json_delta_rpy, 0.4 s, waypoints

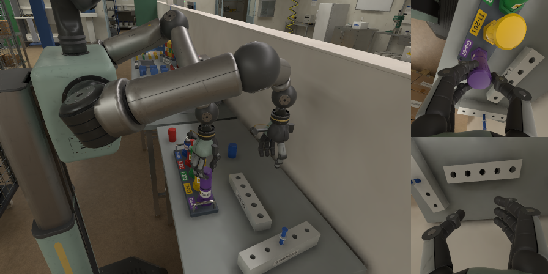R 619 -205 220, 0 0 -100, 17 98 0, 55, tips 0 -37 145, 23 35 146, 0 35 147, -23 35 147. L 397 -117 164, 1 0 -100, 97 25 0, 36, tips 0 27 145, 23 -10 147, 0 -27 146, -23 -15 146. Base. Camera 85 -775 721, 37 79 -49, 91 -41 2

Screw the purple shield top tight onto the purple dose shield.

{"right": {"position": {"x": -0.4, "y": 0.0, "z": 0.1}, "grip": 0.43, "thumb": {"thumb_x": 0.0, "thumb_y": 0.2, "thumb_z": -0.1}, "index": {"index_x": 0.0, "index_y": 0.6, "index_z": -0.1}, "middle": {"middle_x": 0.0, "middle_y": -0.4, "middle_z": 0.0}, "ring": {"ring_x": 0.0, "ring_y": 0.2, "ring_z": 0.3}}, "left": {"position": {"x": 2.4, "y": -1.6, "z": -0.1}, "rotation": {"roll": 0.8, "pitch": -0.2, "yaw": -50.4}, "grip": 0.17, "thumb": {"thumb_x": 0.0, "thumb_y": -30.2, "thumb_z": -12.8}, "index": {"index_x": 0.0, "index_y": 15.7, "index_z": -6.9}, "middle": {"middle_x": 0.0, "middle_y": 17.2, "middle_z": -5.2}, "ring": {"ring_x": 0.0, "ring_y": 17.0, "ring_z": -7.2}}}
